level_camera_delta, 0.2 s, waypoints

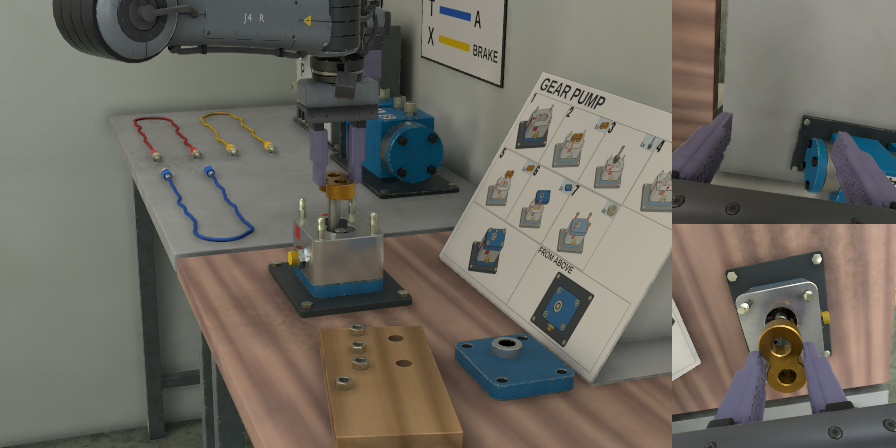R 1 342 1276, 0 100 0, -96 0 -29, 37. L 38 285 1625, 0 100 0, -29 0 96, 94. Base. Camera 500, 0 31 95, 100 0 0

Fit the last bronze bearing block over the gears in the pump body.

R501516500500500500463 L500500500 B500500500
